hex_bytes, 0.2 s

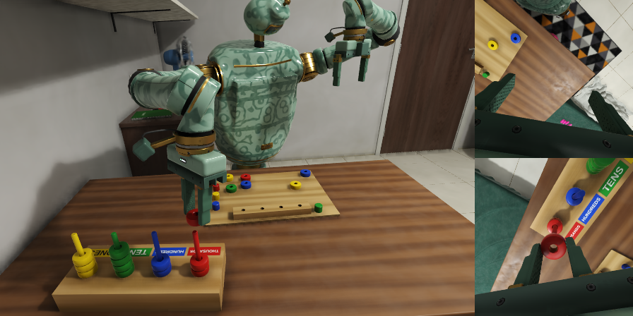R -90 289 399, -8 99 -10, -69 1 72, 35. L 363 151 904, 1 100 0, 87 0 49, 110. Camera 477, -2 42 91, 100 5 0

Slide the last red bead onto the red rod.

83A807880800800800FFF800800800800800800000
